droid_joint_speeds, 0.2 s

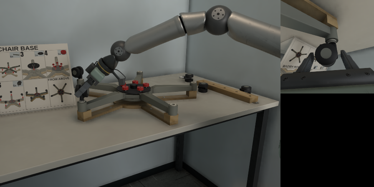R joints -1 66 31 55 -24 21 -10, 840 266 117, 60 39 -70, -55 83 -1, 71. Torso joints 460. Camera 75 974 427, 54 -79 -30, -82 -57 1

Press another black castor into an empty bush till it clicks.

[0.00, 0.00, 0.00, 0.00, 0.00, 0.00, 0.00, 0.35, 0.000]
